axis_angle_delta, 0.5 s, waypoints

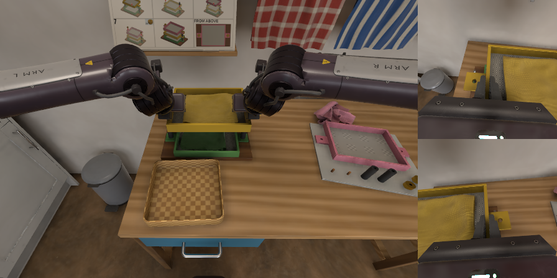R 625 -120 224, 74 0 -67, 0 -100 1, 8. L 626 124 223, 74 0 -68, 0 -100 0, 8. Base. Head 0 47. Camera 136 3 594, 68 0 -73, 0 -100 0

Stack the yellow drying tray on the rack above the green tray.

right position: 0.0 -0.2 0.0; rotation: 0.12 -0.98 0.14 0.4; gripper: 0.0
left position: 0.0 -0.3 0.0; gripper: 0.0
base: -0.1 1.1 0.0
